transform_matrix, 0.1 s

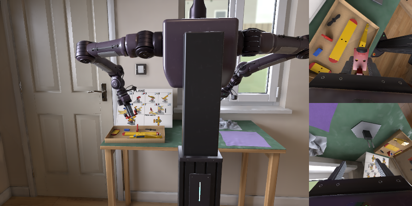R 411 -142 224, 42 48 -77, -64 76 13, 84. L 350 356 162, -11 -38 -92, -87 -41 27, 39. Base. Camera -915 117 514, 97 7 -21, 7 -100 -1
right matrix: -0.650 -0.636 0.417 0.411 -0.434 0.760 0.484 -0.142 -0.625 0.133 -0.770 0.224; gripper: 0.084
left matrix: 0.483 -0.869 -0.107 0.350 -0.827 -0.412 -0.382 0.356 0.288 0.273 -0.918 0.162; gripper: 0.039
base: 0.000 0.000 0.000

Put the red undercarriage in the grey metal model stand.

right matrix: -0.410 -0.795 0.448 0.417 -0.451 0.603 0.658 -0.114 -0.793 0.068 -0.605 0.228
left matrix: 0.577 -0.805 -0.140 0.366 -0.702 -0.401 -0.589 0.298 0.418 0.438 -0.796 0.191; gripper: 0.029
